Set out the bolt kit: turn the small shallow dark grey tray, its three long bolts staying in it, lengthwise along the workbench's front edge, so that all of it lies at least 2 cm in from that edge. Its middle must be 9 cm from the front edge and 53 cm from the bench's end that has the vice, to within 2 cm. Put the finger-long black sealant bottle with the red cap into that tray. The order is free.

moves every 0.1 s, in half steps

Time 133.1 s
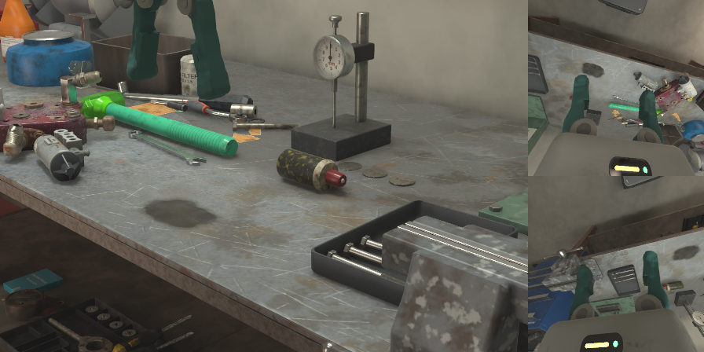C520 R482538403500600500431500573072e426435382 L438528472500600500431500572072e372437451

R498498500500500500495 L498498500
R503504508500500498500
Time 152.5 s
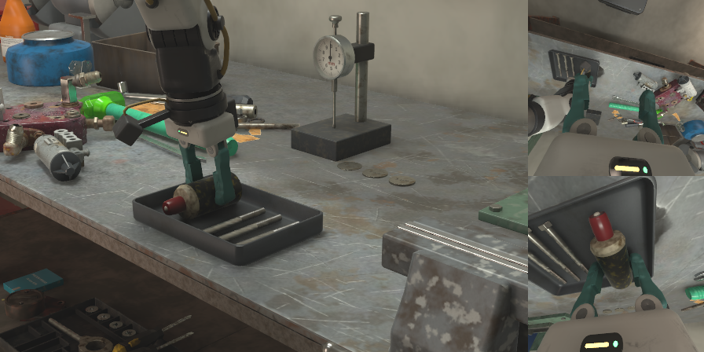C520 R481588480510599509431500572036e455481424 L438527472500600500431500573072e372438450

hold
hold
R498502498500500500515
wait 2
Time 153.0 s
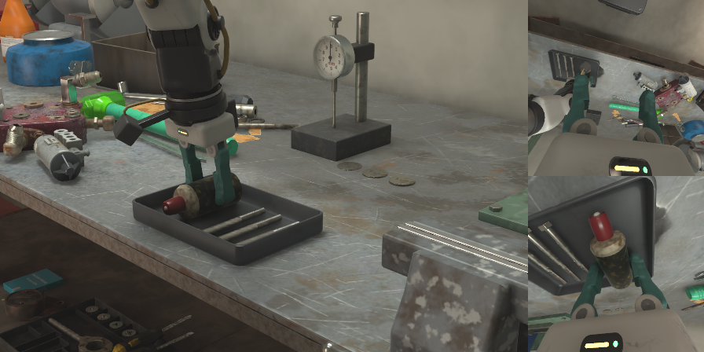C520 R481588480510599509431500572036e455481424 L438528472500600500431500572072e372438450

hold
hold
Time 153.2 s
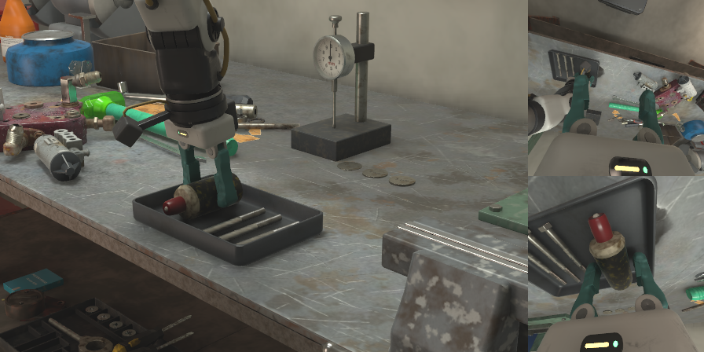C520 R481589480510599509431500572051e455481424 L438528472500600500431500572072e372438450

hold
R496488498
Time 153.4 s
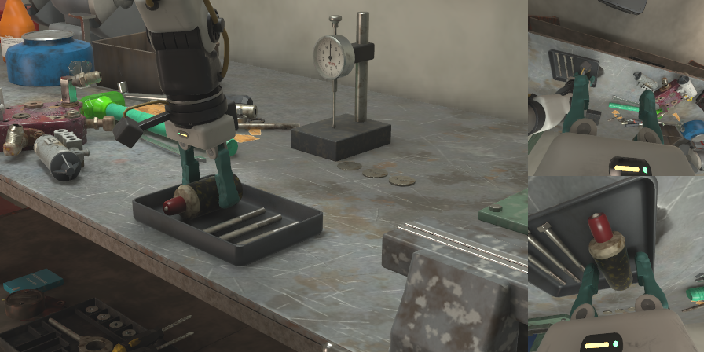C520 R481589480510599509431500572051e455481424 L438528472500600500431500572072e372438450

R496472496
R493452491502500498503
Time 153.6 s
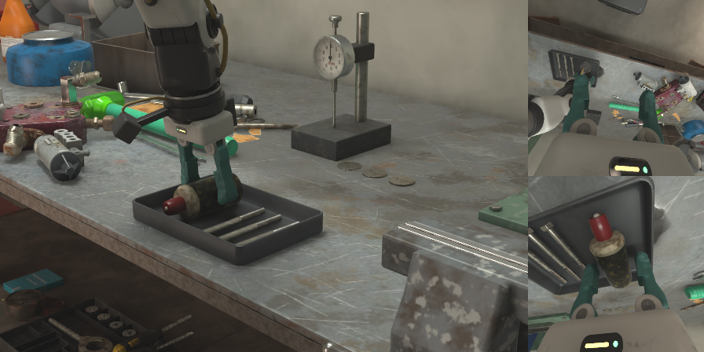C520 R481587480510599509431500572051e455479424 L438528472500600500431500572072e372438450

R490436479504500498500
R484428463506500495511
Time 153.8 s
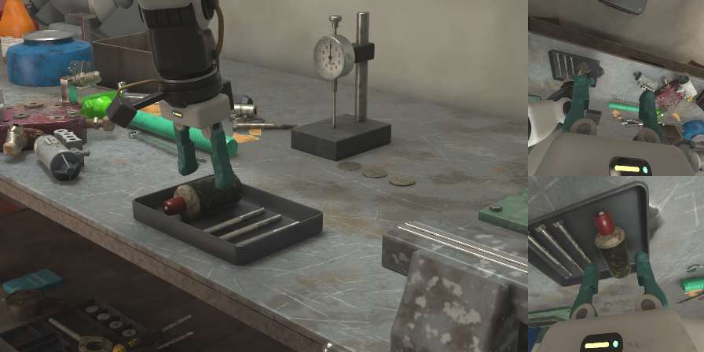C520 R480581478511599511431500572051e454473421 L438528472500600500431500573072e372438450

R478424442507500491500
R474428430509500489517
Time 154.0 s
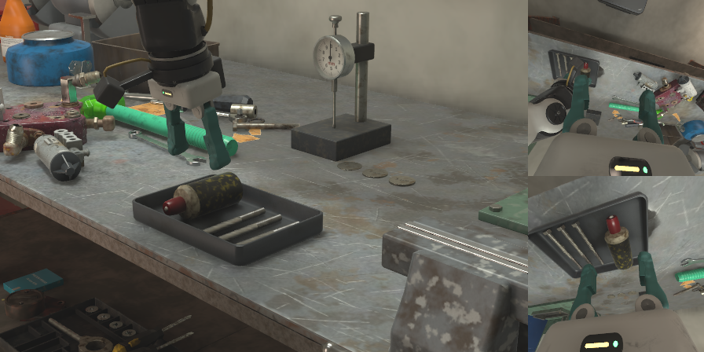C520 R478573473514598513431500572062e451464417 L438528472500600500431500573072e372438450

R476434426511500489500
R479444438509500491503
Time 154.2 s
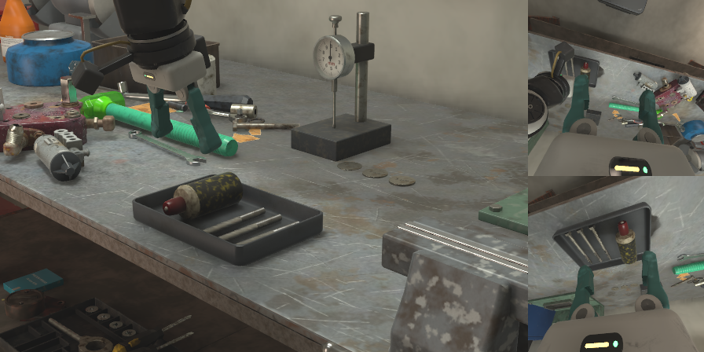C520 R476567466518597517431500572069e446455412 L438527472500600500431500572072e372438450

R485460453505500493500
R491476473502500496500
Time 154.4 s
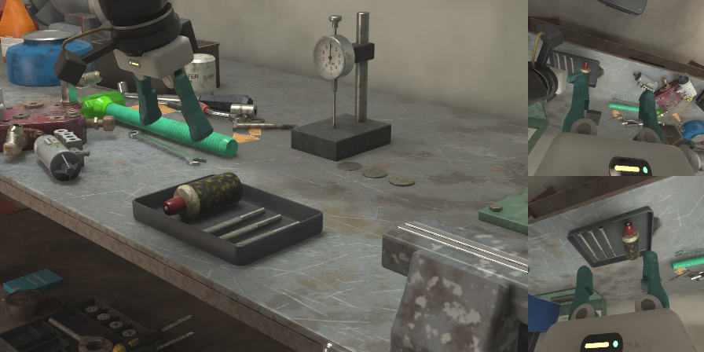C520 R475562461520596520431500572072e442450409 L438527472500600500431500572072e372438451

R495490487
hold
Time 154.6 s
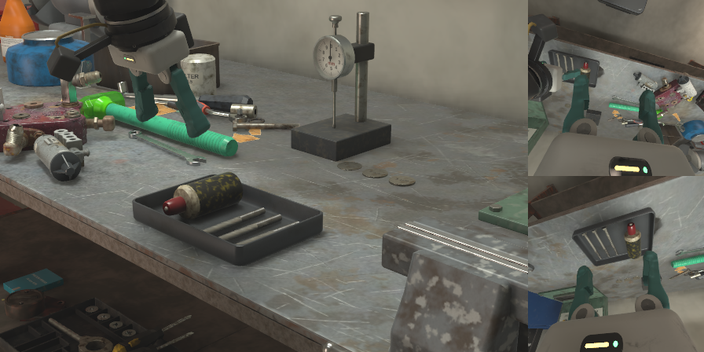C520 R474561459521596520431500572072e441448408 L438528472500600500431500572072e372438451

hold
hold
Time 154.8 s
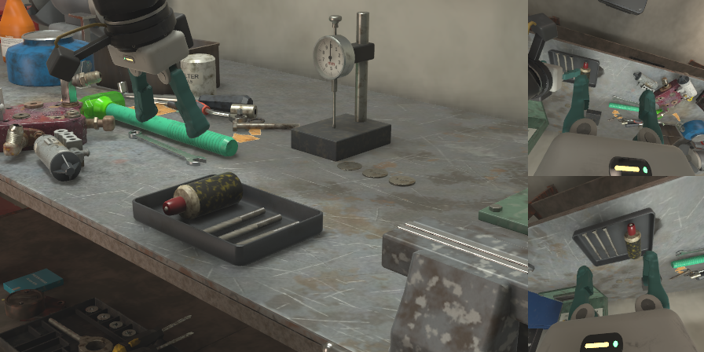C520 R474561459521596520431500572072e441448408 L438528472500600500431500573072e372438451

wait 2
R500498500
hold
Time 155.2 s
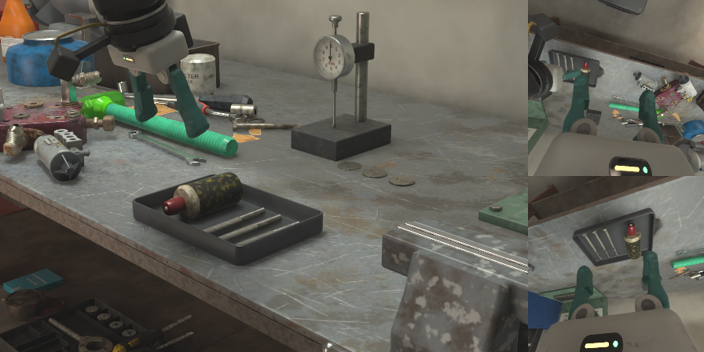C520 R474561459521596520431500572072e441448408 L438527472500600500431500573072e372438451

hold
R498498500
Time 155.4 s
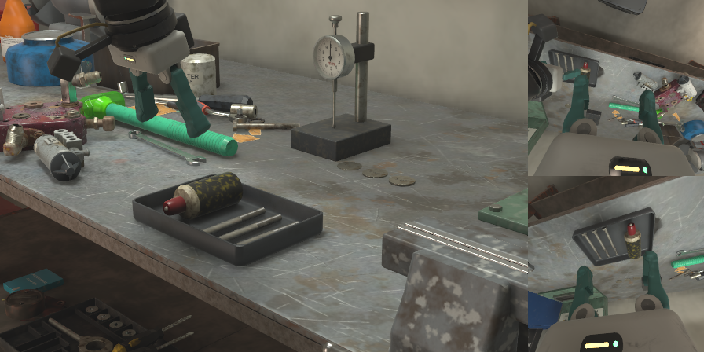C520 R474561459521596520431500572072e441449408 L438528472500600500431500572072e372438451

hold
hold
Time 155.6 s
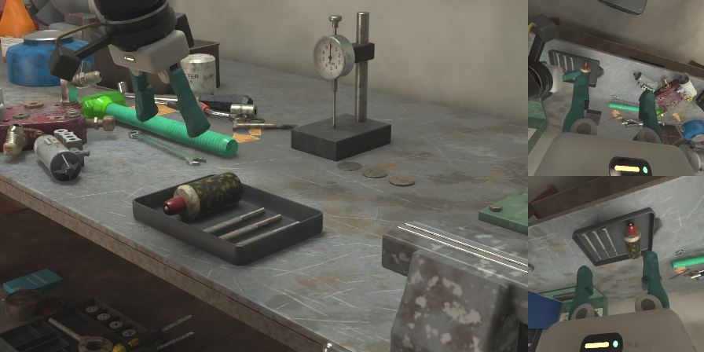C520 R474561459521596520431500572072e441449408 L438528472500600500431500572072e372438451

hold
hold
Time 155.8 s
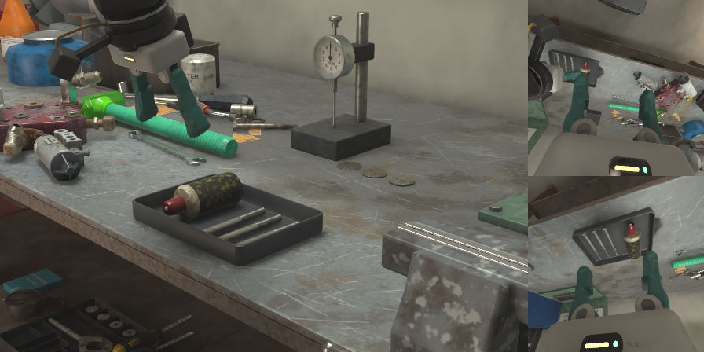C520 R474561459521596520431500572072e441449408 L438528472500600500431500572072e372438451

hold
hold
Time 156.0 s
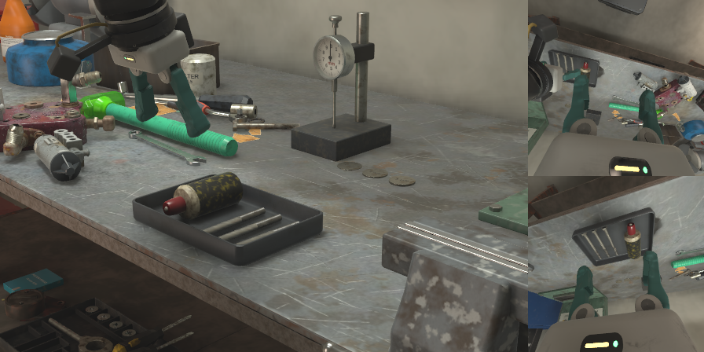C520 R474561459521596520431500572072e441449408 L438528472500600500431500572072e372438451

done
